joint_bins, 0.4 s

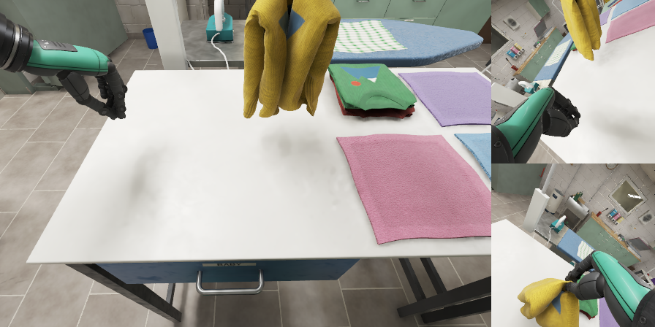R joints 113 32 -69 99 67 -98 60, 535 -65 1207, 13 0 -99, 99 1 13, 0, tips 16 39 125, 23 52 126, 9 52 127, -12 47 121, -27 49 110. L joints 60 74 -38 117 93 -66 -9, 479 232 1024, 6 -5 -100, -69 72 -8, 0, tips 15 -44 123, 22 -53 126, 4 -50 125, -13 -51 121, -28 -53 109. Torso joints 235. Base. Head 0 42. Camera 141 0 1282, 65 0 -76, 0 -100 0

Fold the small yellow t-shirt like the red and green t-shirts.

145 122 118 152 164 112 167 0 128 128 128 128 128 128 128 128 128 128 128 128 128 128 128 129 128 128 128 128 127 128 0 128 128 128 128 128 128 128 128 128 128 128 128 128 128 128 127 128 128 128 128 128
